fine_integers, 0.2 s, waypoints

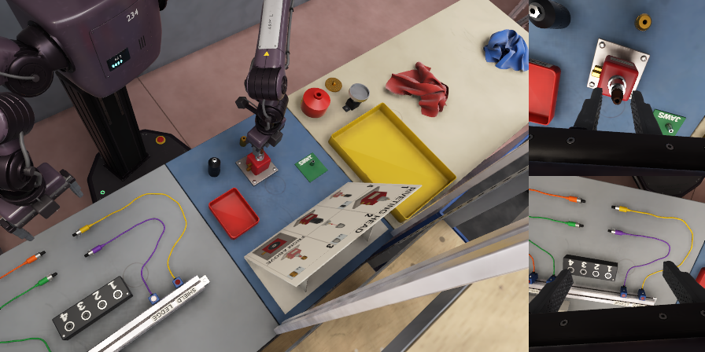R 328 -394 300, 0 0 -100, 0 100 0, 110. L 512 101 127, -1 0 -100, 5 100 0, 35. Base. Camera 744 -398 1061, -16 41 -90, 79 60 13
32793,-39363,29988,-5,-31391,-36,11000,51178,10143,12710,-819,-31303,-57,3456,0,0,0

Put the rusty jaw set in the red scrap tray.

32779,-39370,29984,-5,-31400,-28,11000,51210,10208,12047,-707,-31349,-32,3456,-15,-6,1
